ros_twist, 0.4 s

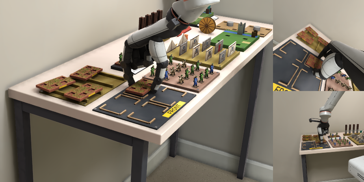R 638 125 25, -1 0 -100, 96 -30 -1, 30, tips 21 33 176, 22 104 178, 9 64 89, -14 60 80, -31 59 73. Camera 427 1264 501, 18 -90 -40, -98 -22 5

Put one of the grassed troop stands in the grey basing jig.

twist: {linear: {x: 0.000, y: 0.000, z: -0.007}, angular: {x: 0.00, y: 0.00, z: -0.02}}
gripper: {position: 0.030}
thumb: {thumb_x: -0.001, thumb_y: -0.022, thumb_z: 0.003}
index: {index_x: -0.001, index_y: 0.020, index_z: 0.002}
middle: {middle_x: 0.000, middle_y: 0.000, middle_z: 0.000}
ring: {ring_x: 0.000, ring_y: 0.000, ring_z: 0.000}
little: {little_x: 0.000, little_y: 0.000, little_z: 0.000}
